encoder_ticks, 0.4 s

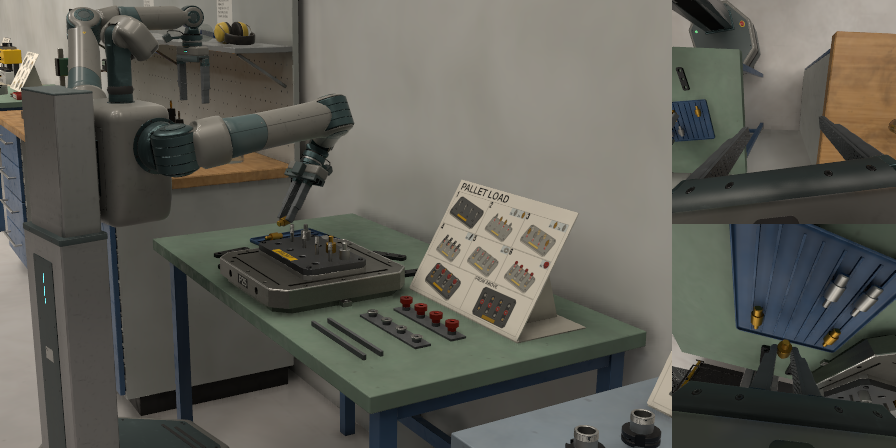R joints 99 12 -114 78 -48 91 52, 531 -43 92, -57 -5 -82, 9 -100 0, 25. L joints -22 132 29 89 128 -91 18, 540 469 393, 0 0 -100, 0 100 0, 128. Torso joints 623. Base. Camera -980 -2135 703, 61 75 -24, 78 -63 0
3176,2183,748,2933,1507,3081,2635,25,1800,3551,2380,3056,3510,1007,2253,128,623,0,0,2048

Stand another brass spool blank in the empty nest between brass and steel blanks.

3305,2269,771,3160,1407,3018,2612,0,1800,3552,2381,3055,3510,1007,2253,128,622,0,0,2048
